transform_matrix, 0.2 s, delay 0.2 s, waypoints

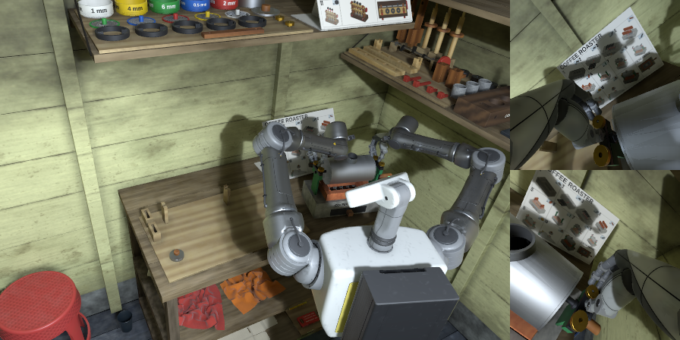R 771 -313 227, -1 -1 -100, 98 21 -1, 26, tips 15 28 134, 26 70 135, 6 70 135, -11 46 60. L 737 -29 229, 0 -1 -100, -94 -35 0, 25, tips 15 -28 134, 26 -71 136, 7 -69 135, -11 -46 60. Base. Camera -679 480 1202, 81 -14 -58, -12 -99 7
right matrix: -0.211 0.978 -0.011 0.771 0.978 0.210 -0.010 -0.313 -0.007 -0.013 -1.000 0.227; gripper: 0.026; thumb: 0.015 0.028 0.134; index: 0.026 0.070 0.135; middle: 0.006 0.070 0.135; ring: -0.011 0.046 0.060
left matrix: 0.345 -0.939 0.000 0.737 -0.938 -0.345 -0.007 -0.029 0.007 0.003 -1.000 0.229; gripper: 0.025; thumb: 0.015 -0.028 0.134; index: 0.026 -0.071 0.136; middle: 0.007 -0.069 0.135; ring: -0.011 -0.046 0.060
base: 0.000 0.000 0.000

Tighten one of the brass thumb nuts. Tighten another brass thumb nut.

right matrix: -0.754 0.657 -0.003 0.772 0.657 0.754 0.003 -0.312 0.004 0.001 -1.000 0.228; gripper: 0.028; index: 0.025 0.072 0.136; middle: 0.006 0.072 0.135; ring: -0.011 0.045 0.066
left matrix: 0.871 -0.492 0.002 0.737 -0.492 -0.871 0.002 -0.029 0.001 -0.003 -1.000 0.229; gripper: 0.028; index: 0.026 -0.073 0.136; middle: 0.007 -0.072 0.135; ring: -0.011 -0.043 0.068
base: 0.000 0.000 -0.001
